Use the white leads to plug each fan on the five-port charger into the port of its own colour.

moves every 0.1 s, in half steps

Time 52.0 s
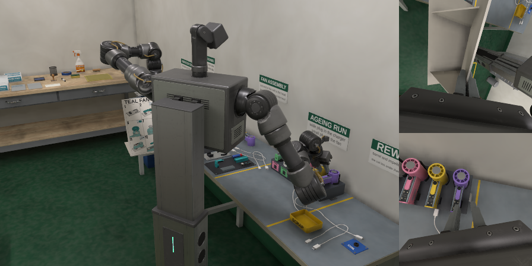C522 R649705632547584528574481435025e608684552 L446647718518586453532450420002e390579713

B500500576
L500498497 B499500579
B499500581
B500500582
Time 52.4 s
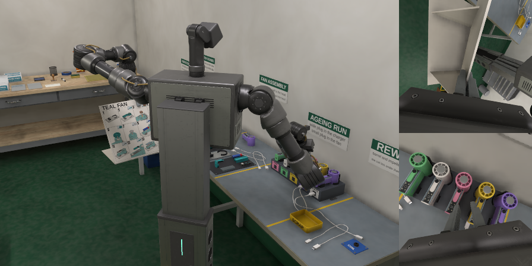C522 R636705667539584538587481454025e616684579 L419647702529587459550450430002e365579684

B500500585
L500498500 B500500585
B500500585
B500500584
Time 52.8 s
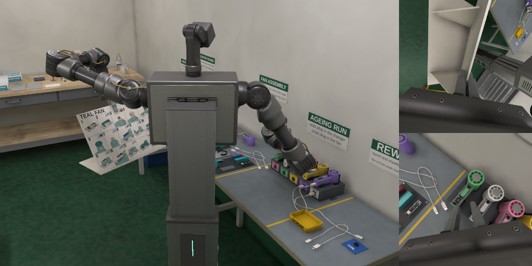C522 R613705701528584547596481478025e616684610 L394647679539586468567450445002e347579648

B499500585
B499500584
B500500583
B500500580
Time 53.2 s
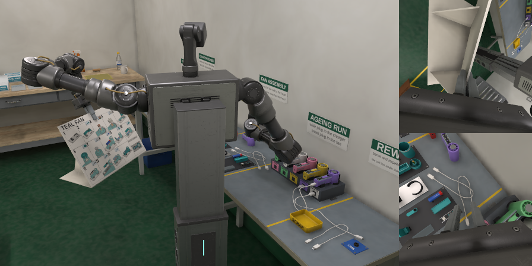C522 R582705727515584552598481503025e608684640 L376647650545587479578450464002e338579608

B500500578
B500500577
B500500573
B500500569
